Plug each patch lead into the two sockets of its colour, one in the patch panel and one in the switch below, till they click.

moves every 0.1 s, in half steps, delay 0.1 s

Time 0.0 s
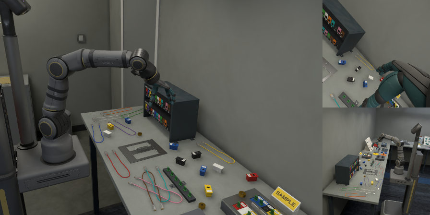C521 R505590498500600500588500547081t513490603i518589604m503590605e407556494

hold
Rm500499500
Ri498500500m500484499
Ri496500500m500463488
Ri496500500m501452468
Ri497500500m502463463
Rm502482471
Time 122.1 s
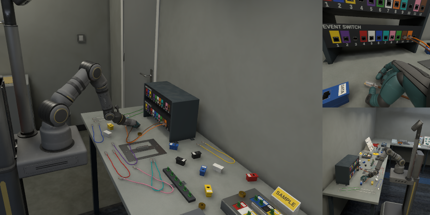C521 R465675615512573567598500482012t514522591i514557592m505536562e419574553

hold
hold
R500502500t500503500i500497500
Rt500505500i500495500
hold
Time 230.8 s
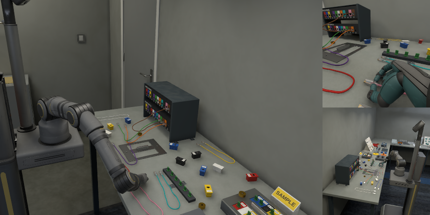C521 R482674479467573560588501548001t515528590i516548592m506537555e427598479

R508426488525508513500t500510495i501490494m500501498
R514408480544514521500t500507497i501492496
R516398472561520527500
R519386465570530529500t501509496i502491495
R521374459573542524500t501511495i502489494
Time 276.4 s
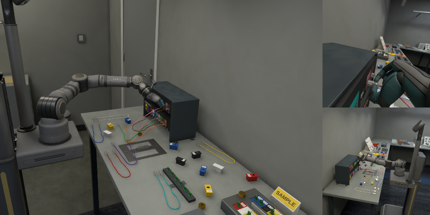C521 R511629583562578510534484407002t513528590i515548592m505538552e394599586

Rt502505498i501495497
Rm500500501
Rt503509497i502492495m500500502
Rt504514494i503487492
R506500499t504517491i504484489m500500501
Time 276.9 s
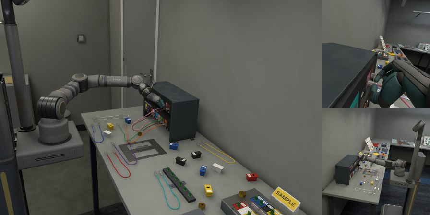C521 R511629583562578510534484407002t514528590i516548592m505538553e394599586

R509500501i503484489m500500499
R511502502
R514502505
R515502503
R515504503
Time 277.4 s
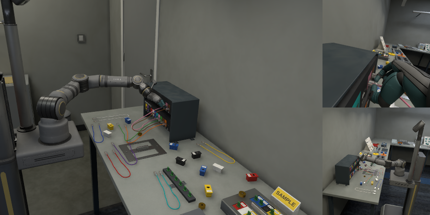C521 R512629584562578509534484407002t514528590i516548592m505538553e396599585

hold
hold
hold
hold
hold
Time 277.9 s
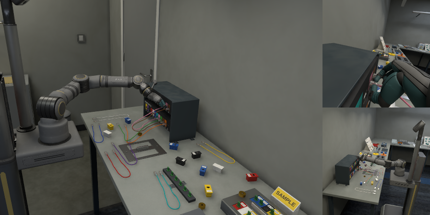C521 R512629584562578509534484407002t513528590i515547592m505538553e396599585

R506502499
R498502496
hold
R496502495
hold
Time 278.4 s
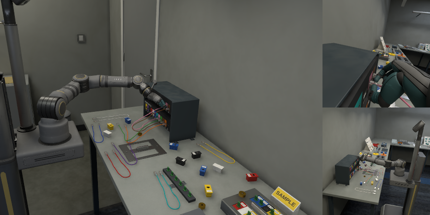C521 R512629584562578509534484407002t514528590i516547592m505538553e395599586

hold
R501500496
hold
hold
hold
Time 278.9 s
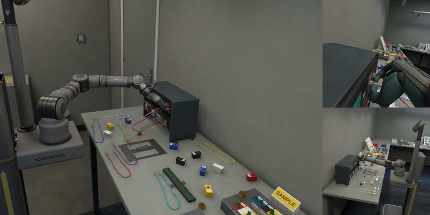C521 R512629584562578510534484407002t515528591i516547592m505538553e395599586

R502500497t502513493i502488492
Rt501505498i501496498
Rt500499500i500501500
Rt500498500
Rt500498500i499502500
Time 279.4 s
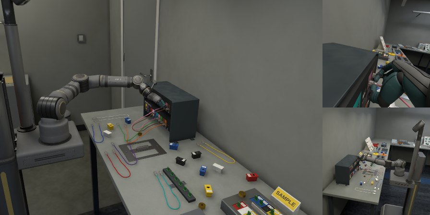C521 R512629584562578509534484407003t515527591i516548592m505538553e395599586

Rt500497500i499503500
Rt500495500i499507500m500500501
Rt500497500i499508500m500499505
Rt500499500i499508500m500498506
Rt500502500m500499506
